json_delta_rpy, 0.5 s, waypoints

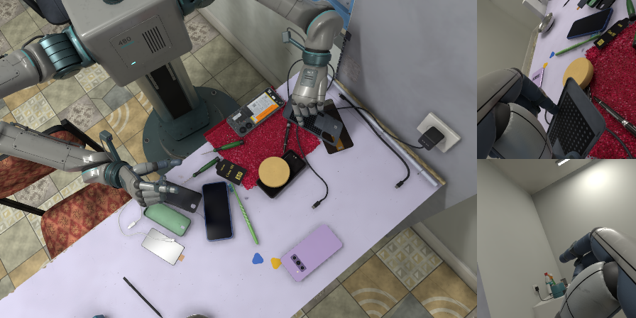R 540 -79 226, 35 93 -10, 77 -22 60, 59, tips 15 -6 122, 15 100 120, 6 37 87, -8 31 79, -18 32 70. L 514 276 113, 22 4 -98, -59 80 -10, 28, tips 16 -14 122, 15 -81 123, 7 -32 70, -8 -29 64, -18 -31 57. Camera 850 3 971, -34 7 -94, 48 87 -11

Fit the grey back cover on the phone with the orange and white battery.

{"right": {"position": {"x": -12.3, "y": 32.7, "z": 14.2}, "rotation": {"roll": 21.8, "pitch": -2.3, "yaw": -3.2}, "grip": 0.63, "thumb": {"thumb_x": 0.1, "thumb_y": 0.6, "thumb_z": 0.0}, "index": {"index_x": 0.0, "index_y": 0.2, "index_z": 0.0}, "middle": {"middle_x": 0.0, "middle_y": 0.1, "middle_z": 0.1}, "ring": {"ring_x": 0.2, "ring_y": 0.2, "ring_z": -0.6}, "little": {"little_x": 0.2, "little_y": 0.1, "little_z": 0.2}}, "left": {"position": {"x": 23.7, "y": -125.9, "z": 105.8}, "rotation": {"roll": -28.4, "pitch": 17.1, "yaw": -8.0}, "grip": 0.14, "thumb": {"thumb_x": 0.8, "thumb_y": -13.6, "thumb_z": -2.4}, "index": {"index_x": 1.2, "index_y": 14.3, "index_z": -0.3}, "middle": {"middle_x": 0.0, "middle_y": 0.0, "middle_z": -0.1}, "ring": {"ring_x": -0.9, "ring_y": -0.4, "ring_z": -0.5}, "little": {"little_x": 0.6, "little_y": 0.0, "little_z": 0.2}}}
